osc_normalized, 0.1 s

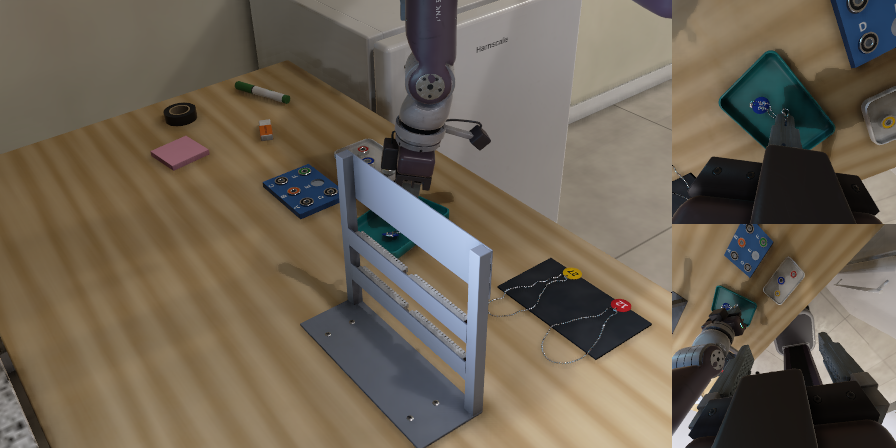R 413 27 292, 0 0 -100, 0 -100 0, 94. L 425 191 26, 17 0 -99, 1 -100 0, 1. Camera 396 1153 696, 11 -81 -58, -99 -9 -7

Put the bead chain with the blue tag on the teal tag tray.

[0.000, 0.000, 0.000, 0.000, 0.000, 0.000, -1.00, 0.005, 0.003, 0.000, 0.000, 0.000, 0.000, 0.23]
